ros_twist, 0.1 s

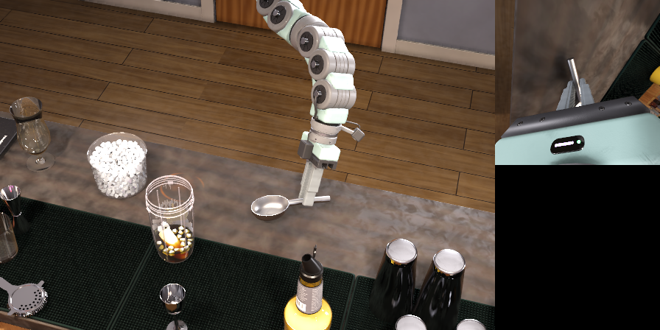R 692 255 37, 46 -12 -88, 78 53 33, 14. Base. Camera 1928 437 1361, -69 -18 -70, -24 97 -1

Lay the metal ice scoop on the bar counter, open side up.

twist: {linear: {x: 0.004, y: -0.005, z: -0.037}, angular: {x: 0.00, y: 0.00, z: 0.00}}
gripper: {position: 0.000}
cmd_vel: {linear: {x: 0.000, y: 0.000}, angular: {z: 0.00}}
